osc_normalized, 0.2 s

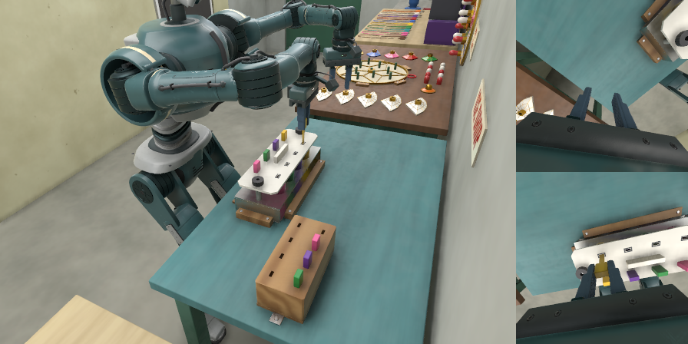R 345 88 164, -1 1 -100, -1 -100 -1, 21. L 384 330 194, 0 1 -100, -88 -47 0, 38. Base. Camera 645 -785 627, -38 73 -57, 90 43 -5

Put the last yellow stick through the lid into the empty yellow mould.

[-0.002, -0.002, -0.150, 0.000, 0.000, 0.000, 0.68, 0.000, 0.000, 0.000, 0.000, 0.000, 0.000, 0.30, 0.000, 0.000, 0.000]
